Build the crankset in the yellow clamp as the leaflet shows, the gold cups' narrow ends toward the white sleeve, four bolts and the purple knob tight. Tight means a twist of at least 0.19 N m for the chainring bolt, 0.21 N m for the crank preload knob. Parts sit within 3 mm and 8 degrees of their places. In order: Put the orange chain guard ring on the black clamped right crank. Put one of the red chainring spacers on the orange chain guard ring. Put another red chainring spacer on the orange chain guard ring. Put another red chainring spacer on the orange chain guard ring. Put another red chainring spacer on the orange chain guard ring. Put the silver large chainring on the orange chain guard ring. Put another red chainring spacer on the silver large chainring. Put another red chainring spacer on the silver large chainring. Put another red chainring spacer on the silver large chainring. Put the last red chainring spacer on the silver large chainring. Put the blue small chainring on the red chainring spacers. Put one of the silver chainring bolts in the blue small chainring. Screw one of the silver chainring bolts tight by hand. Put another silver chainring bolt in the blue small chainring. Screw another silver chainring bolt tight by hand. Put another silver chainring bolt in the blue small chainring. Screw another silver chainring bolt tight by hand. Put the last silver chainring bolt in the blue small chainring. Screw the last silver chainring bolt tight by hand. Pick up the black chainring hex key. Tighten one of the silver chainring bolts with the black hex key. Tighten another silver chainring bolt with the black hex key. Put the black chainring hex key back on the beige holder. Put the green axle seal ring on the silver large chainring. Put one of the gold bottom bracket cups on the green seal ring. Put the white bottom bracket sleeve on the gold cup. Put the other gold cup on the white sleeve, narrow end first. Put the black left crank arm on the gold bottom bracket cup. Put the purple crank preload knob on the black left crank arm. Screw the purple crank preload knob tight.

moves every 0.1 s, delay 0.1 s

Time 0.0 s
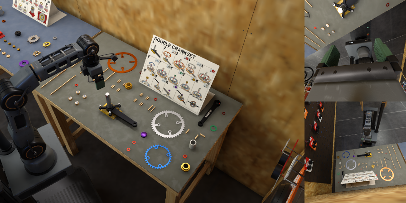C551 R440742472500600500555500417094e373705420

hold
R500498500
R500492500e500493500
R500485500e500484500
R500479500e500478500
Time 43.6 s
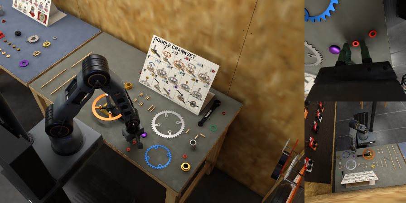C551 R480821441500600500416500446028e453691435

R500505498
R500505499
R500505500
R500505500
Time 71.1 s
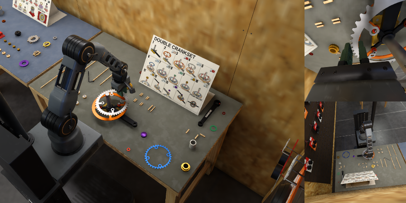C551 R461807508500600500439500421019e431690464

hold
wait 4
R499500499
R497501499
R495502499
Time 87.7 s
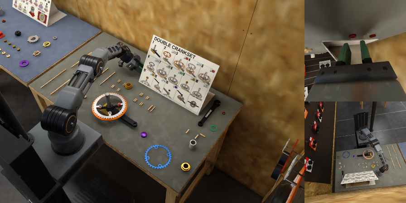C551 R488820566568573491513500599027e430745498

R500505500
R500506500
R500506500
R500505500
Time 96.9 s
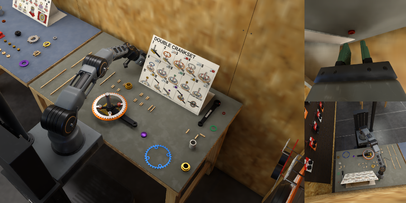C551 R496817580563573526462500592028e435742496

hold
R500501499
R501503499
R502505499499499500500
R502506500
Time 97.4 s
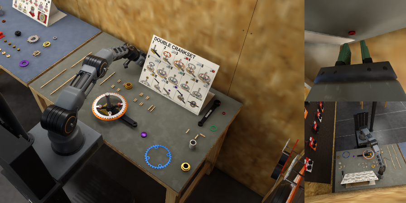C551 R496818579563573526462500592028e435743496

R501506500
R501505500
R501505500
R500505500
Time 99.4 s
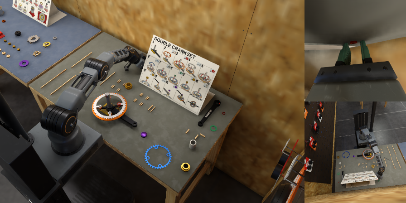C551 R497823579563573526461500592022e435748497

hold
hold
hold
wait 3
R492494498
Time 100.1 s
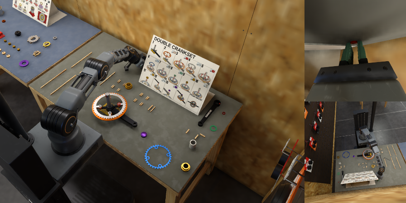C551 R497823579563573526461500592015e435748497

R481486495
R468476491500501500500
R458471485500502500500
R453470476500504500500
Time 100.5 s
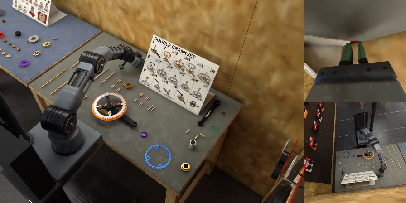C551 R485814576563573526462500592015e430731496

R452473467500506500500
R454479459500508500500
R457484453499510501500
R461489448499512501500
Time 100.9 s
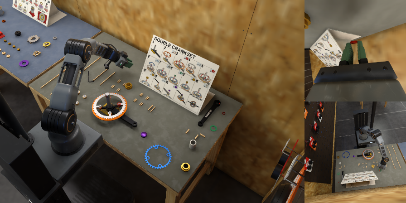C551 R465805560565573520472499596015e419710489

R464493445499513500500
R465495443499513500500
R466496443500514500500
R466496443500514500500
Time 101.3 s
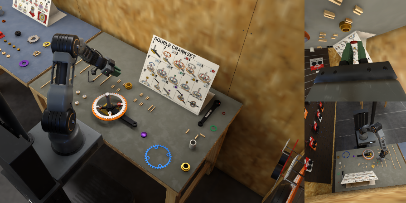C551 R451802536568573508489499599015e411698481

R466496443499514501500
R465496443499513501500
R466497443499513500500
R471499443499513500500
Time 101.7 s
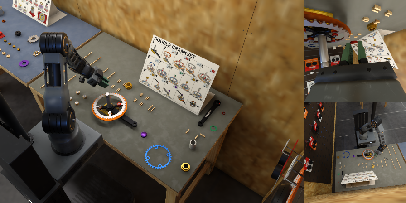C551 R436800512568573495508499600015e403690472

R478502445500512501500
R491507453500509501500
R503511463499506500500
R510512476
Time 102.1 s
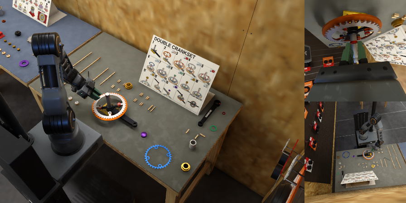C551 R431801494567573487519499598015e401686467

R511510486
R507505494
hold
hold
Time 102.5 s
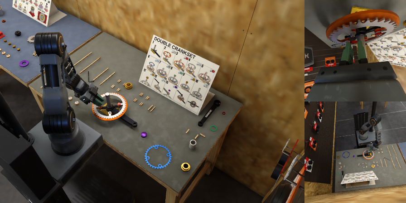C551 R435805489567573485521500598015e403687469

R500500500
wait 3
R500501500
R500503500
R500505500
R500506500
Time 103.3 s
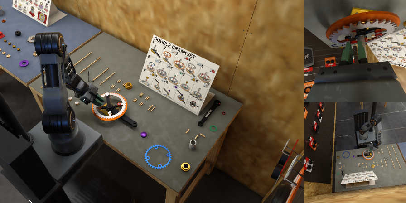C551 R435806489567573485521500598015e403688470

R500505500
R500505499
R500504499
R500504500
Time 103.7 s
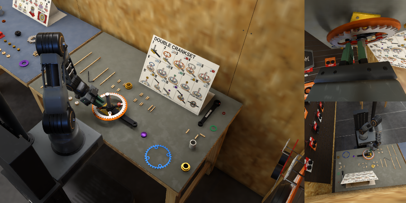C551 R435808489567573485521500598015e403690472

R501505500
R501504500
hold
R500501500
hold
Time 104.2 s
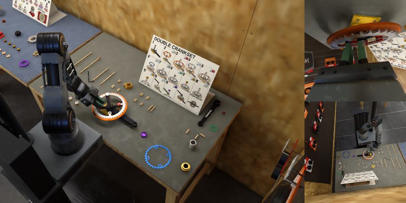C551 R435809489567573485521500598015e403691473

hold
R500500500
hold
hold
hold
R500500500500500500510
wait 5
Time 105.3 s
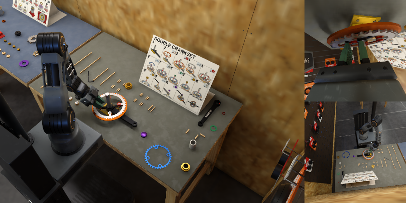C551 R435809489567573485521500598025e402690473

hold
hold
R500491500500500500503
R500479500
R500463499
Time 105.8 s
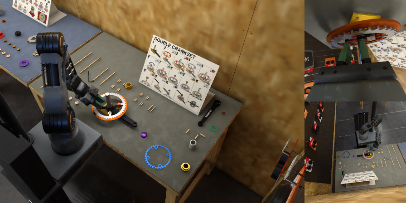C551 R435807489567573485521500598025e403690472

R501452498
R501449499
R501455499
R500466500
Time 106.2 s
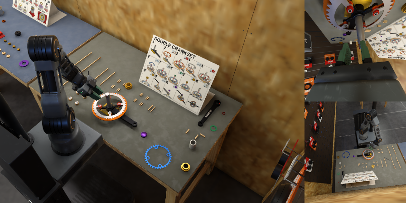C551 R435787489567573486521500598028e404679453

R500478500
R500489500
hold
hold
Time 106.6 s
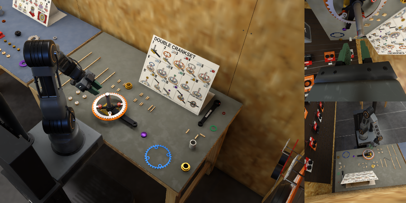C551 R435779489567573486521500598028e404676443

hold
B505500500
B517500500
B532500500
B543500500
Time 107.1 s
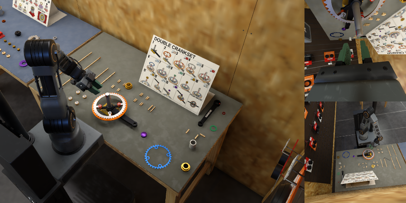C551 R437779492567573486521500598028e408676449

B543500500
B533500500
B517500500
hold
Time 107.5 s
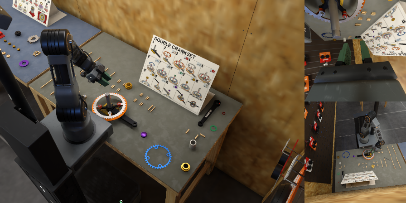C551 R446780505567573485521500598028e415676459

hold
hold
hold
hold
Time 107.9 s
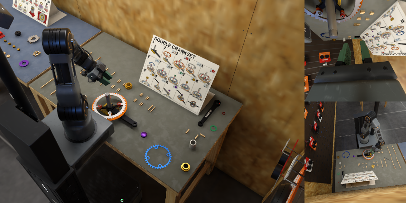C551 R447779506567573486521500598028e416676460

hold
R507500498500507500500
R515500496500515500500
R525500494500526500500
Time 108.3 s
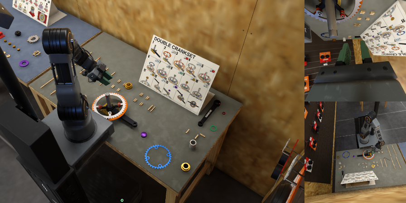C551 R448779505566573481527500596028e417676462

R532500492500534499500
R537500490499540499500
R538499490499543499500
R538499491499543499500
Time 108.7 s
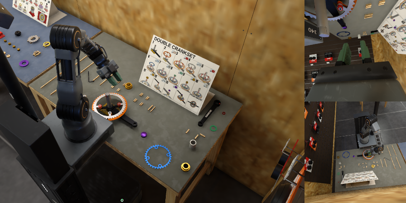C551 R460780502552572455565500576028e422679469

R538500492499542500500
R537500492499543500500
R537499493499543499500
R537499494499542499500
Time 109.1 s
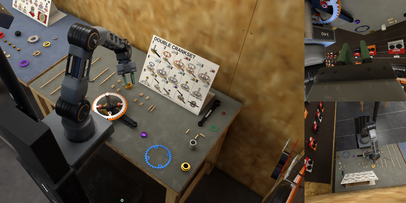C551 R478779498510571431599500514028e442688479

R536500495499542500500
R536500496499543500500
R537500497499543500500
R538500498500542500500
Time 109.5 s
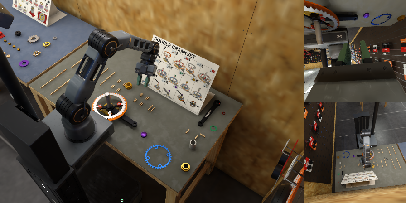C551 R491779497472570435592500460028e455696480

R538500499500542500500
R538500499500542501500
R539501499500543501500
R540501500500543501500
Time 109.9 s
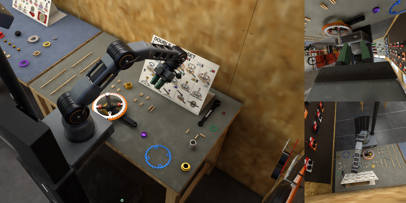C551 R508779496438569463551500414028e472708475

R541500501500543501500
R542500502500543500500
R542500501500543500500
R543500501501543500500
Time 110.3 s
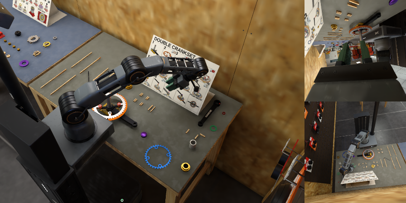C551 R528779497428568512483500401028e486724463

R545500502501543500500
R546500502501543500500
R547500501501543500500
R547500500501544500500
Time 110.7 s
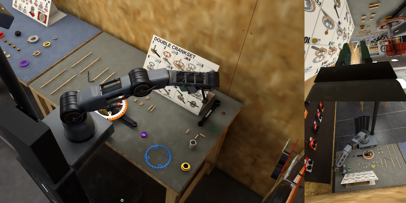C551 R547779497448567553429500430028e491729454

R548500500501544500500
R549500499501544499500
R550500498501544499500
R550499497501544499500
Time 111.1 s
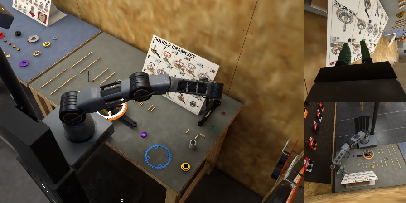C551 R564779496483566573403499478028e490727450

R549501496501544499500
R549505496501543498500
R548510495500543498500
R544521494500540499500
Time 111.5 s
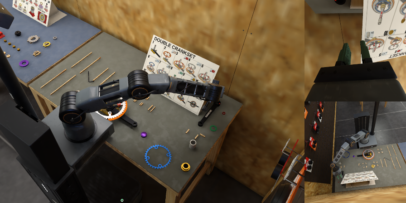C551 R585780494529565570408499539028e489723450

R539532494500536499500
R530547496500528498500
R521556498499519498500
R510557500499510499500
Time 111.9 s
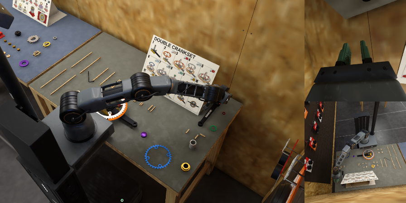C551 R602796490561564546441499581028e493738455

R503550502
R500537503
R500524502
R500512501
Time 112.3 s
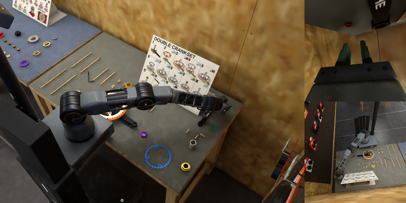C551 R604815491564564542446500584028e494752456

hold
hold
hold
hold
R500501500
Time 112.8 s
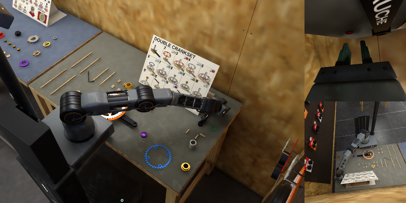C551 R604817491564564542446500584028e494753456

R501503499
R502505498
R502505497500501500500
R502505497
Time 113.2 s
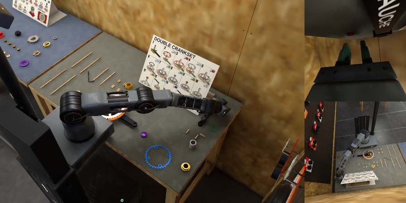C551 R604818490564564542446500584028e494755455

R501504498
R500505499
R500506500
R500506500
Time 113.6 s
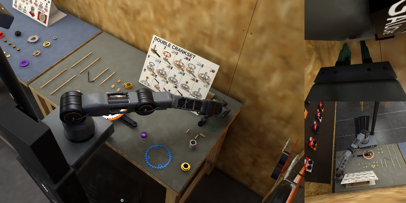C551 R605820489565564541446500584028e494758455

R500505500
R500505500
R500505500
R500505500
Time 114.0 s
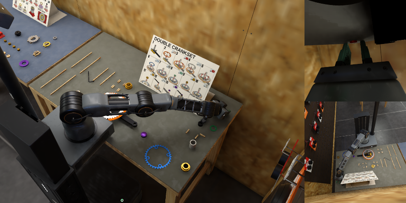C551 R605822489565564541446500584028e493762455

R500504500
R500500500
hold
hold
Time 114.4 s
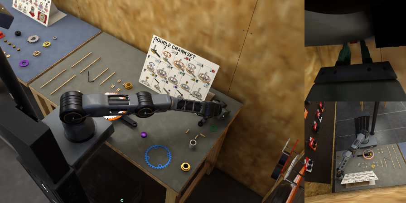C551 R605822489565564541446500584028e493763455

hold
hold
hold
R500500500500500500472
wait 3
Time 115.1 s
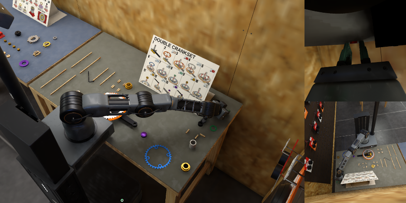C551 R605822489565564541446500584015e493763455

hold
hold
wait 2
R500493501
R500486501
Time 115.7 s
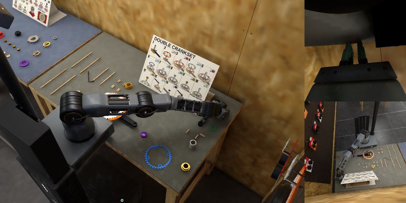C551 R605822489565564541446500584015e493763455

R500484500
R499488499
R500493500
R500496500
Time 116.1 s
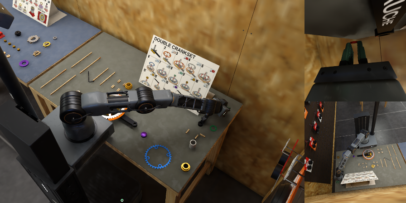C551 R605816489565564541446500584014e494754455

hold
hold
B499500500
B490500500
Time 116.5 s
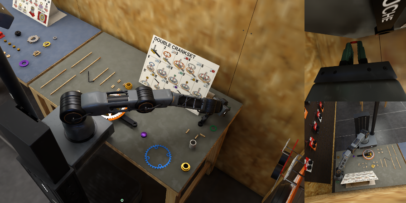C551 R605816489565564541446500584014e494754455

B476500500
B464500500
B463500500
B474500500
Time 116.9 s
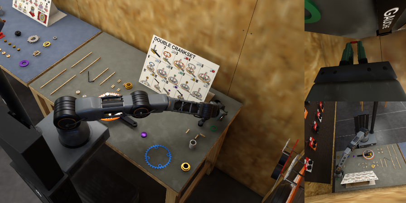C551 R597816479565564541446500584014e487754445

hold
hold
hold
hold
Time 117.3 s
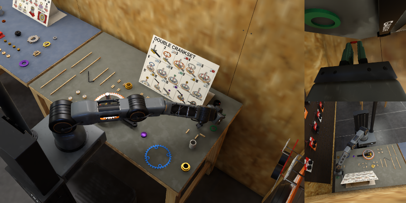C551 R596816477565564541446500584014e485754443

R499489500
R499479501
R493468501500497500500
R484467501500492500500
